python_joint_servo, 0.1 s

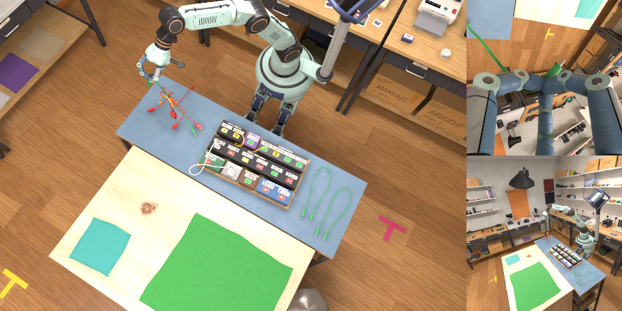R joints 35 21 47 16 70 -22, 573 -317 466, 56 -16 -81, 80 -16 58, 0, tips 0 -9 133, 5 3 130, -8 7 134. Torso joints 255. Base. Camera 1095 351 1626, -34 -18 -92, -52 85 2
arm.servo_j([0.612, 0.373, 0.819, 0.272, 1.228, -0.381])
arm.gripper.move(0.000)
arm.move_thumb(0.000, -0.009, 0.133)
arm.move_index(0.005, 0.003, 0.130)
arm.move_middle(-0.008, 0.007, 0.134)
torso.move(0.255)
base.move(0.000, 0.000, 0.000)

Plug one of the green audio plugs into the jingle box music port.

arm.servo_j([0.582, 0.352, 0.731, 0.180, 1.235, -0.322])
arm.gripper.move(0.017)
arm.move_thumb(0.000, 0.012, 0.115)
arm.move_index(-0.015, -0.009, 0.109)
arm.move_middle(0.017, -0.010, 0.105)
